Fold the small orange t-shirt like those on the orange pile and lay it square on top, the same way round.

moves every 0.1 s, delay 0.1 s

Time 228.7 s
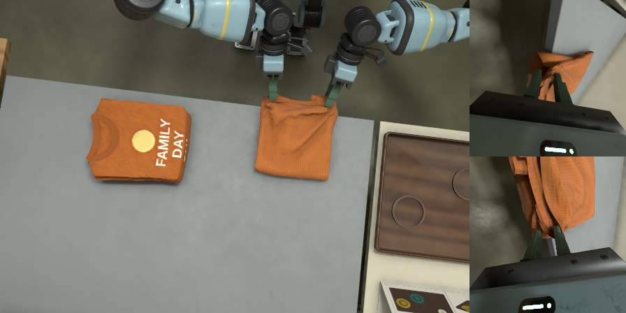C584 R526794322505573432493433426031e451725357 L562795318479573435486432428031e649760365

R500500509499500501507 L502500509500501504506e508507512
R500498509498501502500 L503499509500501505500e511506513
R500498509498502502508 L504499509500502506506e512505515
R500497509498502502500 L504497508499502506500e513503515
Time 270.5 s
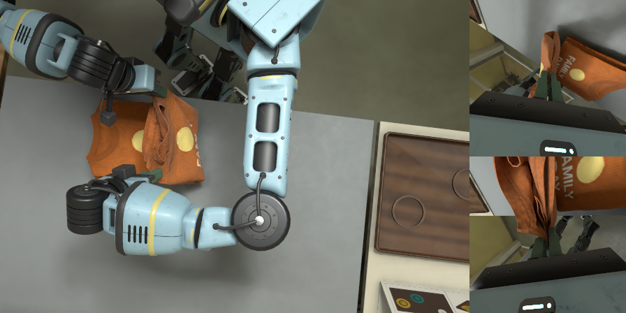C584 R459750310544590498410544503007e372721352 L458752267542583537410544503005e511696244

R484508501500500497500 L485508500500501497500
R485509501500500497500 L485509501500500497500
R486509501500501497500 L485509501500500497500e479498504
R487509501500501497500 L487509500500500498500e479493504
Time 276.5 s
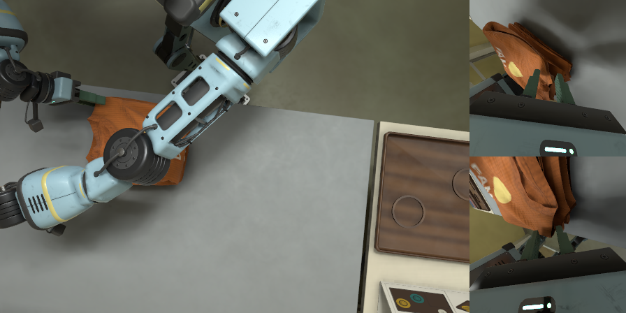C584 R416779312566575497425566503033e356739387 L417780267554575538418557504031e455714271

R488499500 L492498499499501504503
R488499500500500501500 L492498499499501504500
R488499501500500502500 L492498499499500505500
R489499501 L493498499499500505500
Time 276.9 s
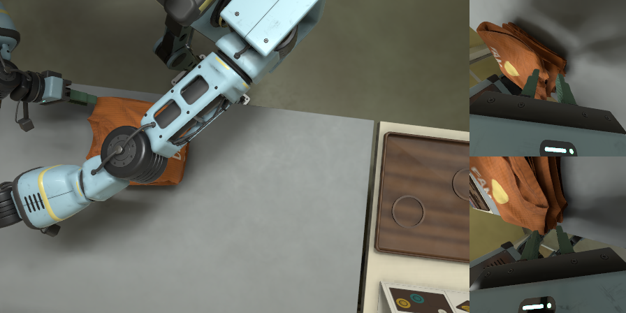C584 R411779312566575497425566503033e355737389 L413779267550578537415553504034e454713272

R491499500500500501500 L494497499499501504500
R493499500500500502500 L496497499499501504500
R494497500500500503500 L496496499499500504500
R495495500501500504500 L497495499500500504500
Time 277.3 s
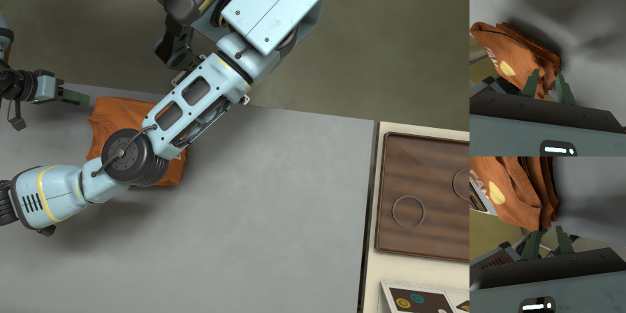C584 R406778312564577497423564503033e353736389 L410778266545582535412547504034e456711270

R495494500501500504500 L498494499500500504500
R495493500500500504500 L498493499499500504500
R495492501500500504500 L498492500499501504500
R496489501500500504500 L498490499499501504500
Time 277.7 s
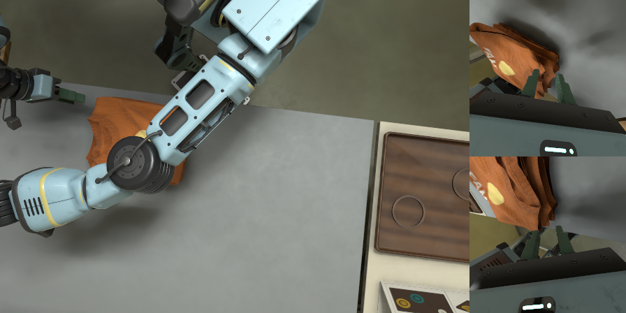C584 R404776312559581498419559504033e352733389 L409775266540585534409541504034e459708266

R497488500500500503500 L499490499500500504500
R498489500500500503500 L499491499500500503500
R498490500500500503500 L499492499500500503500
R499492500500500502500 L499493500
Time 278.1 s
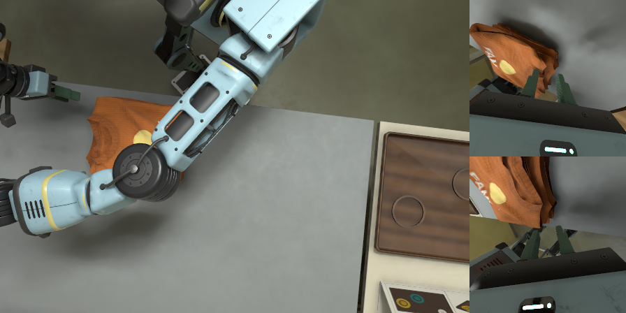C584 R403771312555584497416555504033e351730388 L409771266535587533407536504034e462705263

R499494500 L500496500500500501500
R500497500501500501500 L500498500
hold
R500500499500500500500
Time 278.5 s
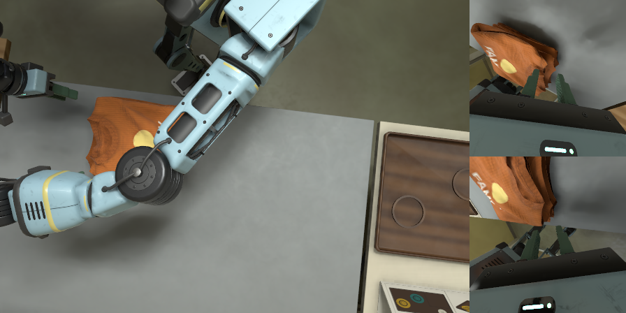C584 R402768313553585498415553504033e350728388 L408769266533588533406534504034e464704262

hold
hold
L500499499499500502500
L500497499498500504500
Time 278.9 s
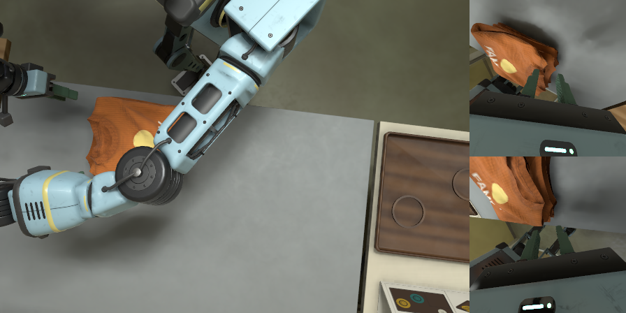C584 R402768312553585498415553504033e350728387 L408769266533588533406534504034e463704262

L500495498497500506500
L501494498496500507500
L503492496495500509500
L504491495494500511500
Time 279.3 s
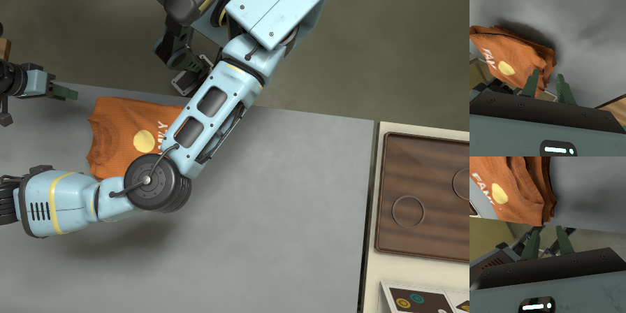C584 R402768312553585498415553504033e350728387 L408767265526592529404526503034e469701258

L506491495495499511500
L508492495495499511500
L510492495494500511500e530487487
L512493495494500510500
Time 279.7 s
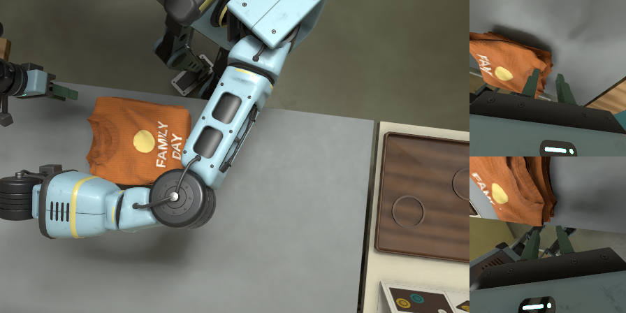C584 R402768312553585498415553504033e350728387 L411763263510597520400510500034e481696251

L513493494495500510500
L514494493495499511500
R500500500 L515493493495499511500
L516494493495500511500
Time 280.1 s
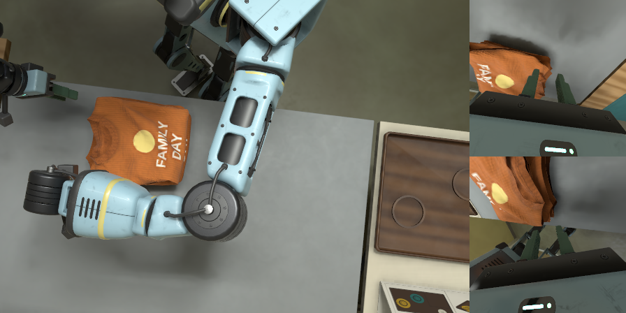C584 R402768312553585498415553504033e350728388 L416760260493599511400493500034e495692246

L517496493494500511500
L517496493495500510500
L520496493497499506500
L524497493499498501500
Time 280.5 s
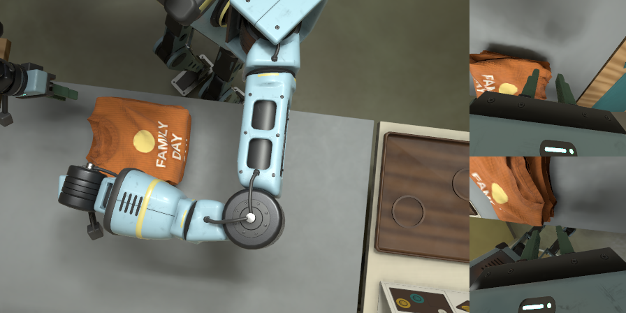C584 R402768312553585498415553504033e350728388 L424758257477597503403477501034e511691244

L528497493500498499500
L532497493
L537498492501498499500
L540498491
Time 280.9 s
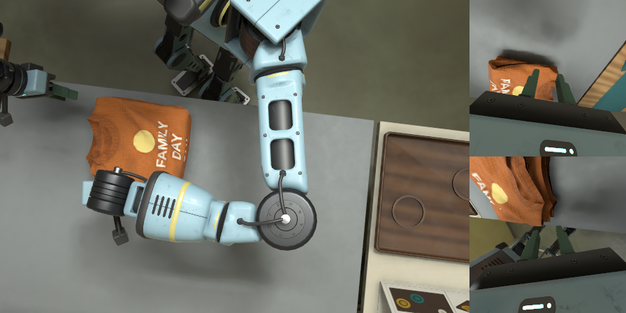C584 R402768312553585498415553504033e350728388 L436756254476597501403476499034e524691245

L543498491501498499500e542499510
L545498491
L547498490500498499500
L549499489
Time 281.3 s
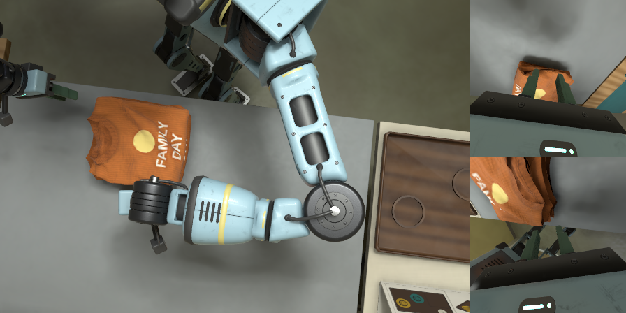C584 R402768312553585498415553504033e350728388 L455756250477597502403477495034e543692249

L547499490500499499500
L541500492501499499500
L531500494501499499500
L521500495500499499500
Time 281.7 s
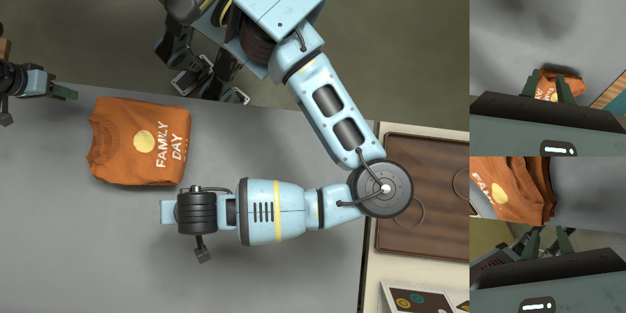C584 R403768312553585498415553504033e350728388 L475755246478598501403478493034e562695259

L510500497
L503500499
hold
hold
L496501504500499499497
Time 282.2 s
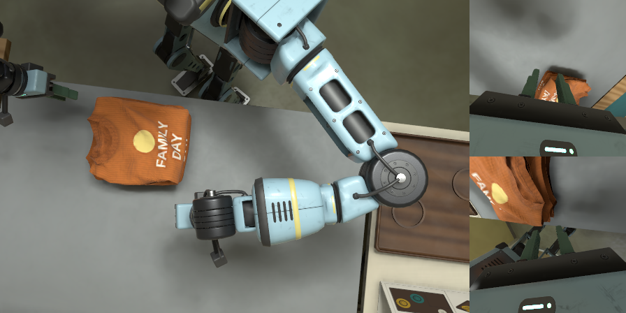C584 R402768312553585498415553504033e350728388 L481755245479598501402479492034e567696262

L491501509500498498494
L486503514501497498500
L483505517501496497495
L480508519501495496500
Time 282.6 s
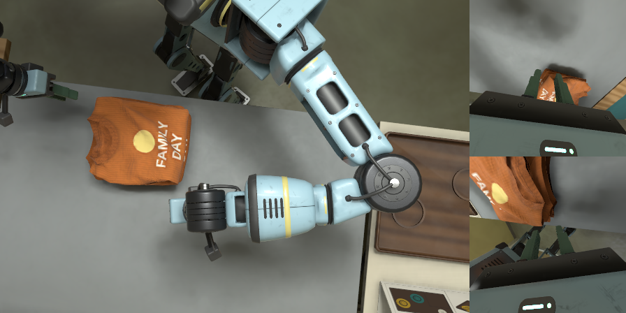C584 R402768312553585498415553504033e350728388 L477756249481598501402481490028e563695259

L479510521501494496495e471495483
L481513521500494496500
L483514521500494496496
L486516520501495496500
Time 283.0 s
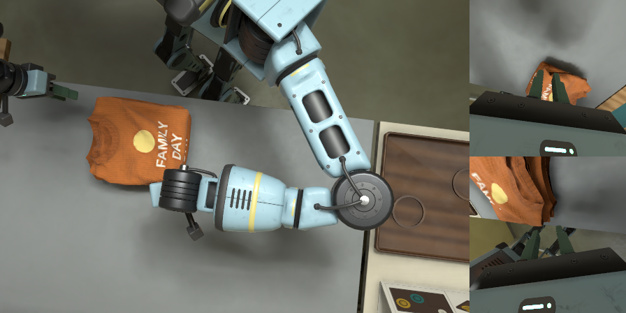C584 R402768312553585498415553504033e350728387 L468760257487599501403487481018e551694252

L488518518501496496500
L490520514500497498500
L493520512
L495516509
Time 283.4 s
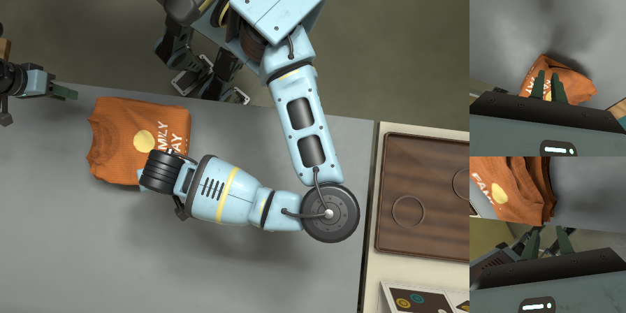C584 R402768312553585498415553504033e350728387 L463768265492600501404492475014e540696248

L497511506501500500497
L499506503
hold
L500501500
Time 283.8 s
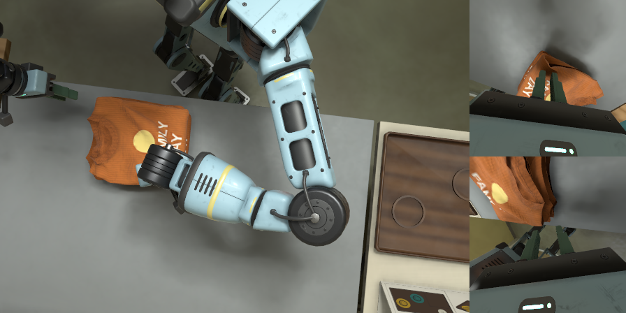C584 R402768312553585498415553504033e350728387 L461773268492600501404493474011e537698247

hold
hold
hold
L500501500
L500503500
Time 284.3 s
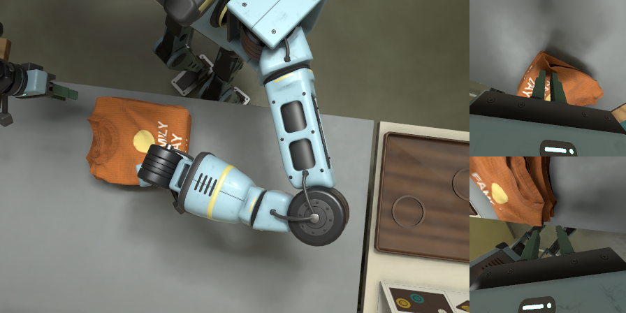C584 R402768312553585498415553504033e350728387 L461774268492600502404493474011e537698247

L500504500
L500505500
L500505500499500501500
L500505500
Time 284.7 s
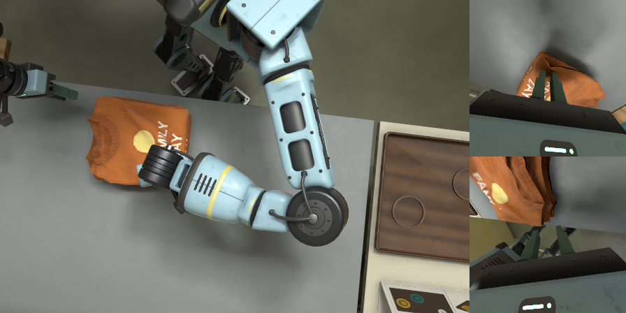C584 R402768312553585498415553504033e350728388 L461776268492600501404492474011e536699247

L500505500
L500505499
L500505500
L500505500e498498499
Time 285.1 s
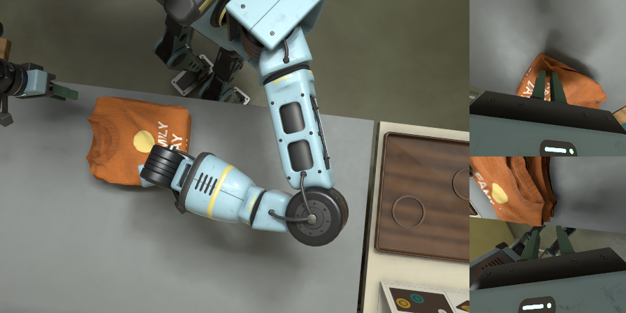C584 R402768312553585498415553504033e350728388 L461778268491600501404491474011e536700247

L500505500500501500500
L500505500
L500505500
L500505499
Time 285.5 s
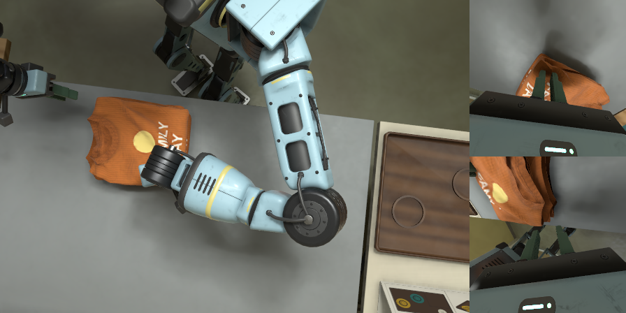C584 R402768312553585498415553504033e350728387 L461780268491600501403492475011e535700246

L500505500
L500505500
L500505500
L500506500
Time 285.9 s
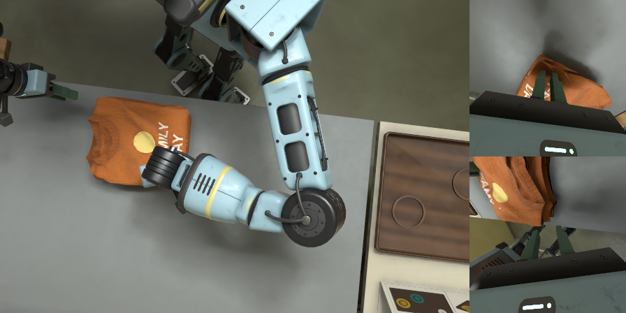C584 R402768312553585498415553504033e350728387 L461782268491600501403492475012e535701246

L500506500
L500506500
L500500500
hold
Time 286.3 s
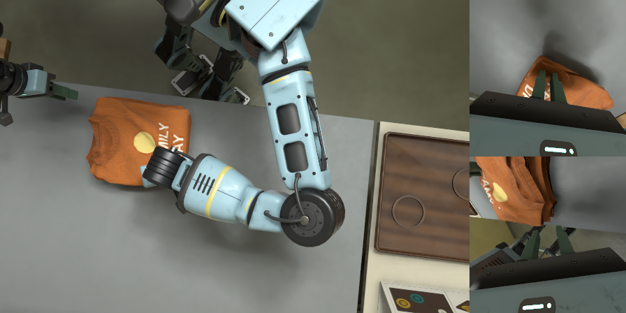C584 R403768312553585498415553504033e350728387 L461784268491600501403491475012e535701246

hold
hold
hold
hold
R500498500500500500503 L500496500
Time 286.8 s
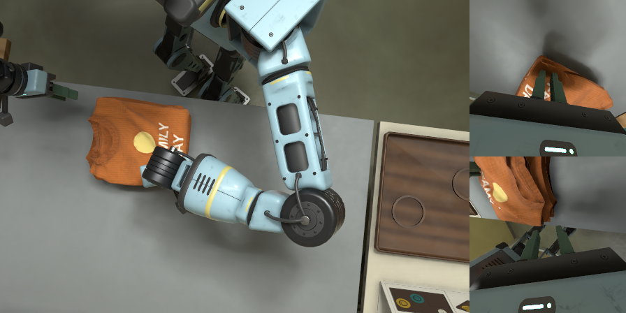C584 R402768312553585498415553504033e350728387 L461783268491600501403492475012e535701246

R500495500500500500507 L500490500
R500492500 L500484500
R499490500500500500508 L500479500500499500513
R497487501 L503474498
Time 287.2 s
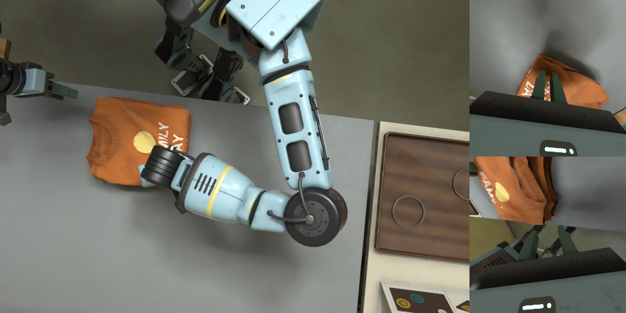C584 R402766312553585498415553504047e350728387 L461778268491600501404491475012e536700247

R495485503500500500509 L505471495500500500518
R492485505 L509471492
R489485507500500500507 L512473491500501500510
R488486508500500502500 L514477490500502500500
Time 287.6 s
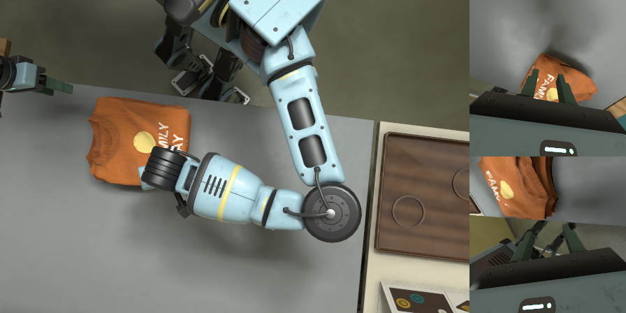C584 R400759314553585498415553504063e348725388 L464766265491600501404491475043e542696248

R489487508500500503506 L515479490500504500509
R491488507501500504500 L516481490499505500500
R491488507501500505506 L517482489499506501508
R490488508500500506500 L519483489500507501500
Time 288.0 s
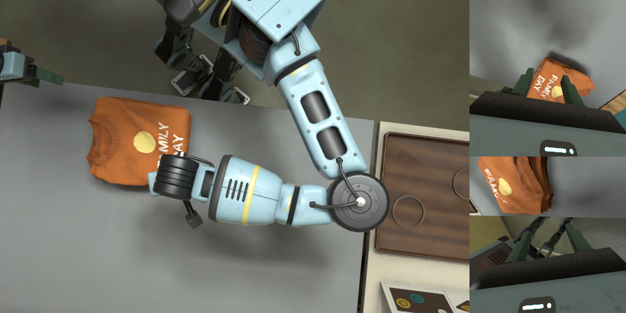C584 R395753317548588498412548504076e346721391 L471756261490600500402491481062e551694252

R490489509500500506505 L520483489499507501509
R490489510501499506500 L522484488499507501500
R491490509501499505506 L523485488499507501509
R491490509500500505500 L525486487499506501500
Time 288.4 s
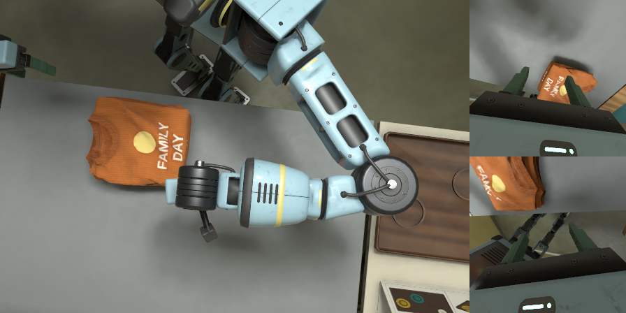C584 R391748321540592499408540504087e344716394 L481749256489599500401489492079e562694259

R491490510500500506506 L527488487500506501508
R491490511501500506500 L529489486500507501500
R491491511501500506504 L529491486499507501507
R492493510500500505500 L527493487499506501500
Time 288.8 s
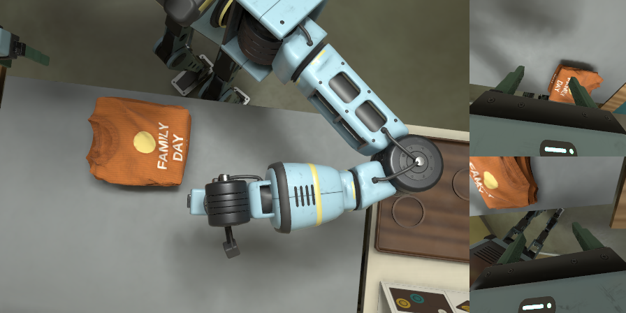C584 R387744326532595499405532505097e342712397 L493744250487599501401487502096e573696267

R493494509500500504500 L524495489499505501503e515508516
R495496507500500503500 L519497491499503500500e510508511
R497497505501500502500 L514499494500502500500e508506507
L507499497
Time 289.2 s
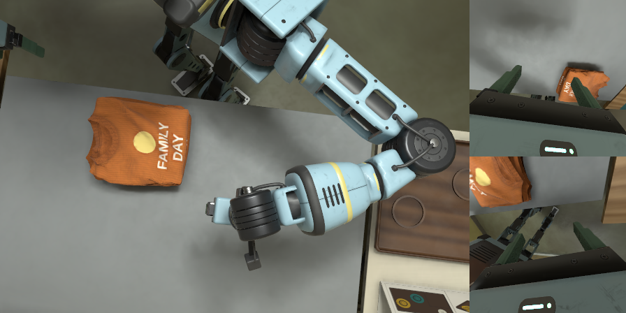C584 R384742330526596499404526504097e341710400 L503742246486599501401486509099e580699275

R500500500500500500503
R500502500
hold
hold
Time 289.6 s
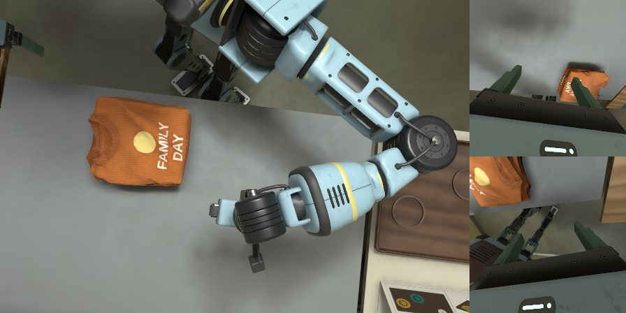C584 R384742330526597499404526504100e341709400 L504742246486599501401486509099e581700276

hold
hold
hold
hold
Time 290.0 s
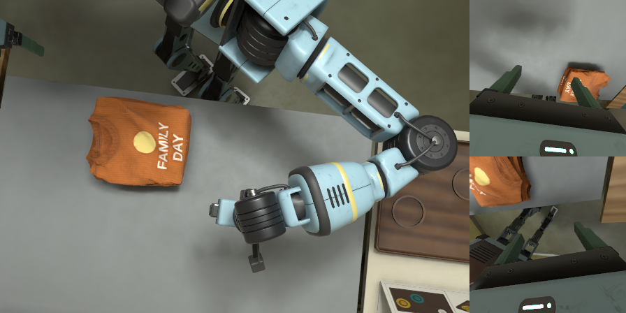C584 R384742330526597499404526504100e341709400 L504742246486599501401486509099e581700276

hold
hold
hold
hold
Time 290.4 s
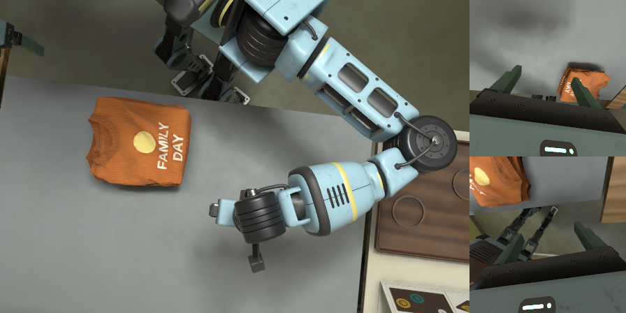C584 R384742330526597499404526504100e341709400 L504742246486599501401486509099e581700276

done
